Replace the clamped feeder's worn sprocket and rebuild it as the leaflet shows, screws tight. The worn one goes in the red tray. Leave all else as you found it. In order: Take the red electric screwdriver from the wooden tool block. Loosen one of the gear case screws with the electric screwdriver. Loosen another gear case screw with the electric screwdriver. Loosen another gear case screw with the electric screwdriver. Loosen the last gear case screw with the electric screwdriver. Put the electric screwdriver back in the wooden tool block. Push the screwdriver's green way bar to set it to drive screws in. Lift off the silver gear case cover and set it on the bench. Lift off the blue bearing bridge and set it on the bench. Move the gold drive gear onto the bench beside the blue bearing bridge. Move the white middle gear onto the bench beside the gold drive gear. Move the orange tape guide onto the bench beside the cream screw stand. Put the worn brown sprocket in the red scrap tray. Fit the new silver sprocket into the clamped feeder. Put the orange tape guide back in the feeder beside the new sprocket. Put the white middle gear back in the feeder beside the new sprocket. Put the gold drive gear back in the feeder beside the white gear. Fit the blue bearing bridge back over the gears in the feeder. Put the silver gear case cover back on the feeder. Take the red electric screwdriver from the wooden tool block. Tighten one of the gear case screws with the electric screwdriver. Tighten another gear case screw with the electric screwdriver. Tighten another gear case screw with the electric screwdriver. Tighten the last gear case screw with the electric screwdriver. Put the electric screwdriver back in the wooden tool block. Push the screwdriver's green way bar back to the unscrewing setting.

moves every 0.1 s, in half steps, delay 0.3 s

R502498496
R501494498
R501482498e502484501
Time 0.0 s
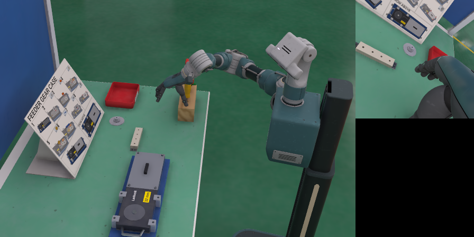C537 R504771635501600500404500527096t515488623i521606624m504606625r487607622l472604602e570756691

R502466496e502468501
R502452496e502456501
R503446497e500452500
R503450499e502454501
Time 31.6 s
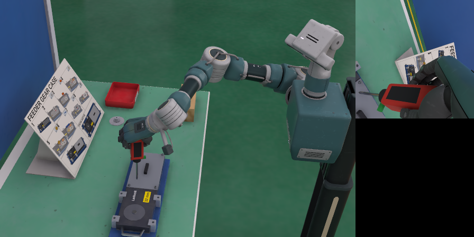C537 R473748539495587549401502487036t516518624i521569626m504570625r487571621l473566609e539703593

hold
R502496501
R501498498
R495500491
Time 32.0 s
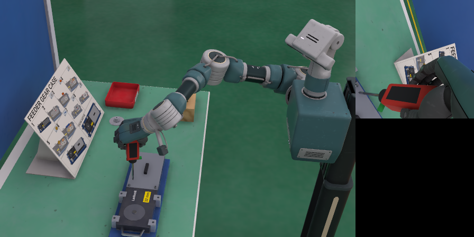C537 R470749540495587549401502487036t516518624i521569626m504570625r487571621l473567609e538704593

R489504486e499522478
R489504486e497528477
R491506490t498534490r501497499l500499500
R498504495
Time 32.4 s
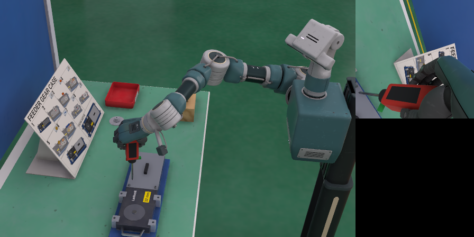C537 R470749540495587549401502487036t516518624i521569626m504570625r487571621l473567609e538705591

R503504499
hold
hold
hold
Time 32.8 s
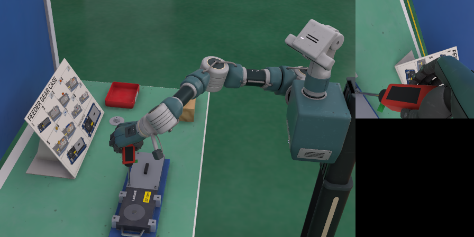C537 R467751537495587549401502487036t515518624i521569626m504570625r488571621l472567610e538708588

R503502499
R503506499
R503508499
R502508501
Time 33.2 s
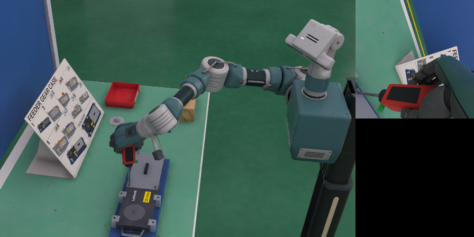C537 R467751537495587549401502487036t515518624i521569626m504570625r488571621l472567610e538709588

R503508499
R504510500
hold
hold
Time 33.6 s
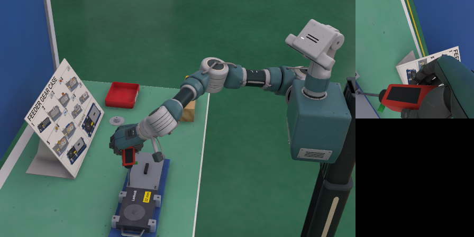C537 R467753537495587550401502487036t515518624i521569626m504570625r488571621l472567610e538709588

hold
hold
hold
hold
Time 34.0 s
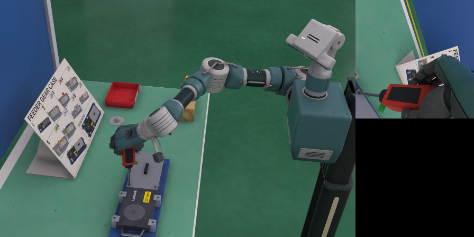C537 R467753537494587550401501487036t514518624i520569626m504570625r488572621l472567610e538710588

hold
hold
hold
hold
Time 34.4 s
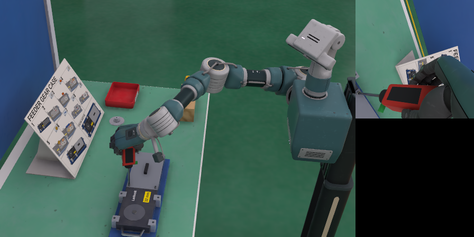C537 R467753537494587550401501487036t514518624i520569626m504570625r488572621l472567610e538710588

hold
R503510499
hold
hold
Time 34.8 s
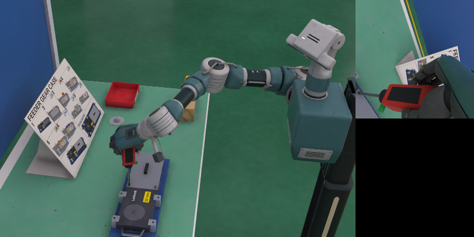C537 R467753537494587550401501487036t514518624i520569626m504570625r488572621l472567610e538710588

hold
R504510502
Rt502533490i500482494r500497500l502498499
R504510500
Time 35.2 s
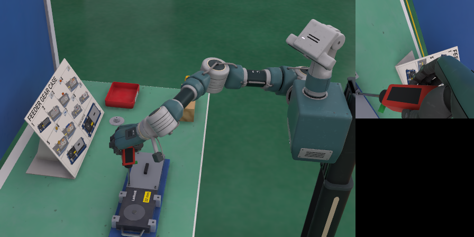C537 R467753537494587550401501487036t514518624i520568626m504570625r488572621l472567610e538710588

hold
hold
R503510499t502534490m500491498l501499500
hold
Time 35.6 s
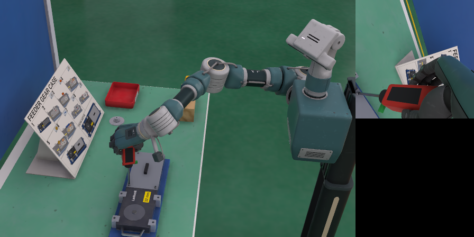C537 R467753537494587550401501487036t514518624i521568625m504570625r487572621l472567609e538709588

hold
R504510500
hold
hold
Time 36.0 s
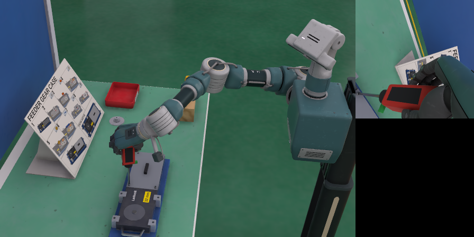C537 R467753537494587550401501487036t514518624i521568625m503570625r487572621l472567609e538709588

hold
hold
R504510500
hold
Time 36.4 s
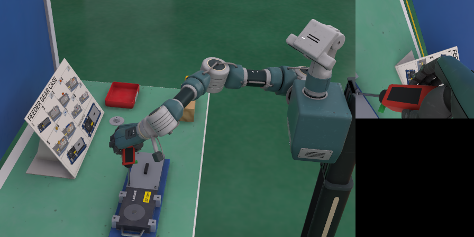C537 R467752537494587550401501487036t514518624i521568625m503570625r487572621l472567609e538709588

hold
R502510501
R503508499t503534490r500496499
R504508500
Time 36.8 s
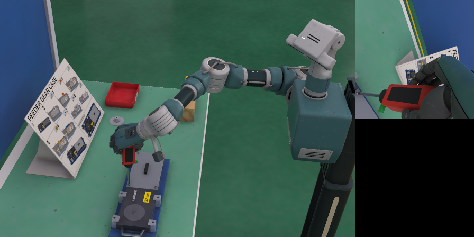C537 R467752537494587550401501487036t514518624i521568625m503570625r487572621l472567609e538709588

hold
hold
hold
hold
